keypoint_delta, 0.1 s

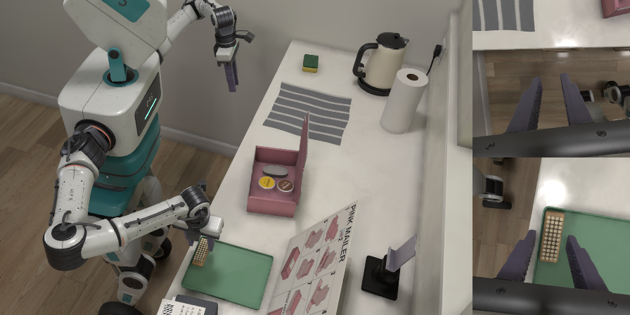R -54 1123 734, 4 98 19, 96 1 -27, 48. L 32 983 1302, 17 98 -4, -21 0 -98, 30. Base. Camera 1179, 3 72 69, 100 -4 0

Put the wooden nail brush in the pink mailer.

R500522501500501499500501499 L500500500
